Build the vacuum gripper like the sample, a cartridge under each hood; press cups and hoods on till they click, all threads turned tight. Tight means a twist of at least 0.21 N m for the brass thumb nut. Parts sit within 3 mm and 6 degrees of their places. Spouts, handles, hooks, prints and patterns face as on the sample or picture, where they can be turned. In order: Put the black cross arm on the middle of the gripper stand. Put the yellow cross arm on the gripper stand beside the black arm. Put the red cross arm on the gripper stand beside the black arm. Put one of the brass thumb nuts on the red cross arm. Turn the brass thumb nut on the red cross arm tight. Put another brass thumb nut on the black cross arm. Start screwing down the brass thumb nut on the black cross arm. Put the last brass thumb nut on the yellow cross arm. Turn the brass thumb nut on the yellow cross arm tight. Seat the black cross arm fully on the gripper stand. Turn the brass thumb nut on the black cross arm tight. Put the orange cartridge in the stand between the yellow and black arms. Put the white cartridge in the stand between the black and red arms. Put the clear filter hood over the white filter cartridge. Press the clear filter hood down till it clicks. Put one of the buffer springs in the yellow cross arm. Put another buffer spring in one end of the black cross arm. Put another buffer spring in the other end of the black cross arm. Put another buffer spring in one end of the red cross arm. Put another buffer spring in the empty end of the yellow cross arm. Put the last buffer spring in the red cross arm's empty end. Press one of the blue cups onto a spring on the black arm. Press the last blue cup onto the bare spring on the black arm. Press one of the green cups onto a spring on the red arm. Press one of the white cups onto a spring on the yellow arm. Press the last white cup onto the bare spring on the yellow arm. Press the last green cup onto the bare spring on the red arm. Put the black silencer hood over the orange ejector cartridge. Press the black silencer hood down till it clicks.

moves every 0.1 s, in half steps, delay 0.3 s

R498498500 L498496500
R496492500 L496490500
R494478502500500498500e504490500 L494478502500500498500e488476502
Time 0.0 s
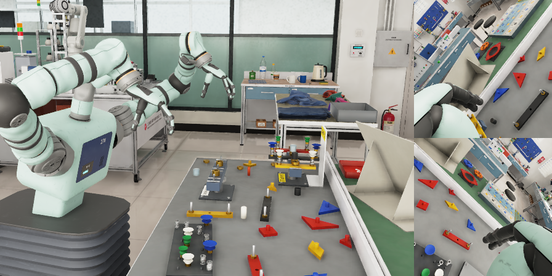C514 R469565522500600500597500474081t513490603i518589604m503590605e401542473 L512558626500600500403500526081t513510603i518411604m503410605e474554694

R492462502e504476500 L492464502e478456507
R490450502e502464502 L490450502e480446503
R494448500e502460504 L492446500e486446498
R498452500e502458504 L496450500e488450496
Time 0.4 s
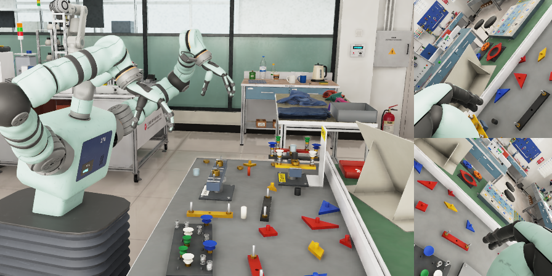C514 R469562522500600500597500474081t513490603i518589604m503590605e401542473 L512555626501600500403501526081t513510603i518411604m503410605e472551694

R500458500e498458504 L500458500e488454500
R502460500e496460504 L502460500e488454500
R500462500e496462504 L500462500e490458500
R498462500e498464504 L498462500e492460500
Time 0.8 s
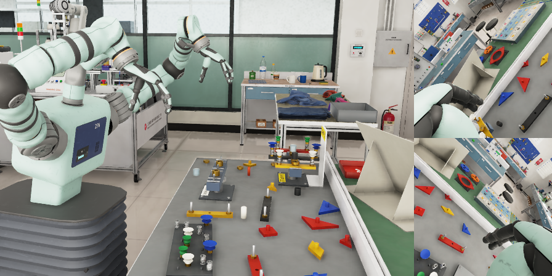C514 R468549522500600500597500474081t513490603i518589604m503590605e400530473 L510542627500600500403500526081t513510603i518411604m503410605e467536694

R498460500e498462504 L498460500e492458498
R498460500e498460504 L500460500e492458498
R500462500e498460504 L500462500e492456498
R502464500e500462504 L500464500e492456498
